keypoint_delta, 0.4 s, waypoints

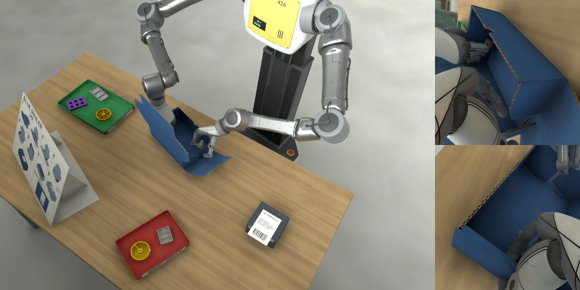R -186 1231 1008, -23 94 24, 63 33 -70, 3, tips 17 34 121, 21 58 123, 7 48 68, -11 47 60. L -25 1187 823, -33 76 -56, 74 -16 -66, 21, tips 15 -24 122, 17 -75 123, 7 -47 80, -11 -44 71. Base. Camera 2052, 3 81 59, 100 -4 0

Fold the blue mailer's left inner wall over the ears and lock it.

R501503499501500500495498507t500510498i500490494m500500500r500499501 L500502499496501503503499497t500499500i500499501m500500500r500500500 B500500500
